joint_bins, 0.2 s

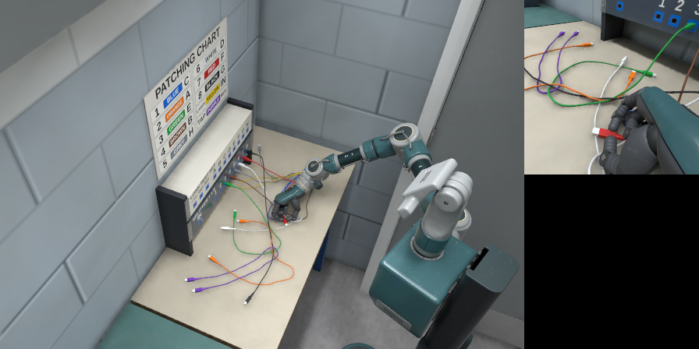R joints 91 43 -124 85 -17 32 130, 538 -64 -2, -33 41 -85, 68 73 9, 0, tips 18 35 106, 20 56 108, 6 43 66, -10 40 59, -21 40 54. Torso joints 627. Base. Camera -102 791 1345, 46 -52 -72, -72 -69 4

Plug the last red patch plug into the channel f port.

128 128 128 128 128 128 128 0 128 128 128 128 128 128 128 128 127 128 129 126 128 129 126 128 128 128 128
